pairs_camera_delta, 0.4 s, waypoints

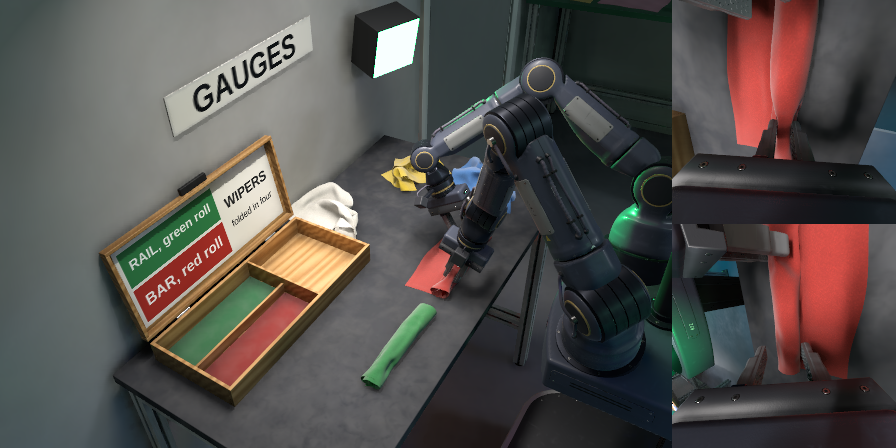R 326 20 1577, 50 83 26, -66 17 73, 46. L 280 120 1506, -19 67 72, 81 52 -27, 18. Base. Camera 1068, -7 -79 -62

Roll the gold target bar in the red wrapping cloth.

R: position x=+5 y=-2 z=-7 rotation rx=+9.2 ry=-8.7 rz=+10.0 | L: position x=-6 y=+0 z=+4 rotation rx=-9.0 ry=+9.4 rz=-10.5 grip=-10 | base forward=+0 left=+0 turn_left=+0.0
